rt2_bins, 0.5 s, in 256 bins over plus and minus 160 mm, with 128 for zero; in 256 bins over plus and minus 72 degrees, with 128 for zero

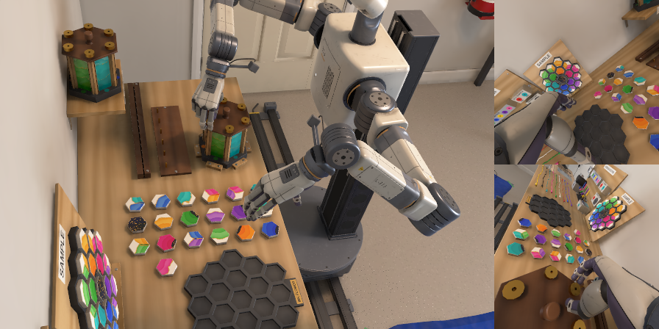R 493 66 163, 0 -1 -100, 49 87 0, 35, tips 15 22 125, 24 71 125, 6 72 125, -10 40 66, -21 39 59. L 429 499 308, 0 0 -100, -100 0 0, 96, tips 15 12 123, 21 -106 124, 4 -106 125, -13 -107 122, -28 -104 102. Base. Camera 723 1140 1197, -22 -64 -74, -97 21 11

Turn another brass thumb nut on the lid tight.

0 128 127 128 128 128 215 164 128 128 128 128 128 128 128 128 128 128 128 128 128 128 128 128 128 128 128 128 128 0 128 128 128 128 128 128 128 128 128 128 128 128 128 128 128 128 128 128
